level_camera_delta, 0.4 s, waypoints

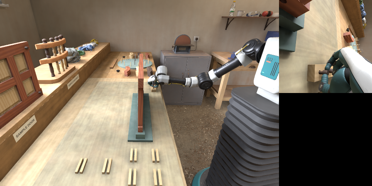R 129 549 1228, 28 89 37, -80 0 60, 2, tips 18 34 106, 18 59 107, 6 44 64, -10 41 57, -21 40 52. Base. Camera 598, 0 44 90, 100 -1 0

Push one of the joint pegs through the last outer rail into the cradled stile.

R500479500500500500498t500501500i500498500m500500503r500501501l500500502 B500500500
